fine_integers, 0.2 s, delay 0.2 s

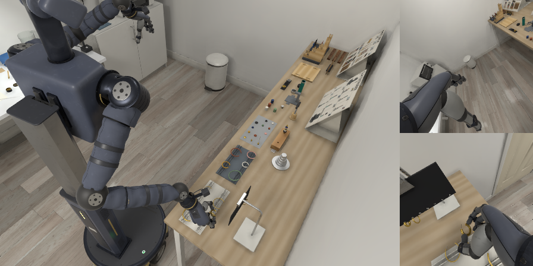R 54 -563 895, 66 -33 -68, -72 -54 -44, 15, tips 17 26 107, 17 67 108, 6 45 65, -10 42 57, -22 41 52. L 546 43 1322, 0 0 -100, -100 0 0, 96, tips 15 12 123, 21 -106 124, 4 -106 125, -13 -107 122, -28 -104 102. Base. Camera -421 -689 1945, 61 27 -74, 43 -90 3
5391,-56292,89505,-23997,14647,-12315,1502,1721,2561,10679,1737,6663,10824,631,4463,6482,-966,4195,5728,-2152,4071,5247,54604,4261,132193,22215,-22213,-9,9600,1505,1199,12308,2111,-10565,12424,399,-10618,12530,-1255,-10691,12154,-2815,-10436,10223,0,0,0

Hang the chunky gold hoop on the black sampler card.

8937,-59472,91906,-22101,11049,-17509,0,1708,2857,10528,1779,6232,10668,633,4470,6483,-972,4210,5700,-2125,4071,5249,54630,4229,132183,22214,-22214,-4,9600,1503,1196,12309,2112,-10564,12425,398,-10617,12531,-1257,-10692,12153,-2816,-10435,10223,16,-3,0
